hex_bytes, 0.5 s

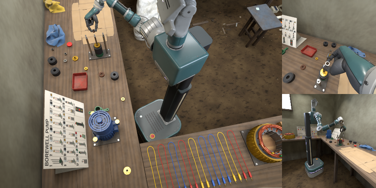R -293 984 945, 10 87 -49, -98 0 -21, 5, tips 16 32 125, 16 60 125, 6 44 65, -10 42 58, -22 41 53. Base. Camera 2036, 2 90 43, 100 -3 0

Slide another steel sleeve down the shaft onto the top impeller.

7BB800965800800800FFF800800800800800800800800800800800800800800800800800800
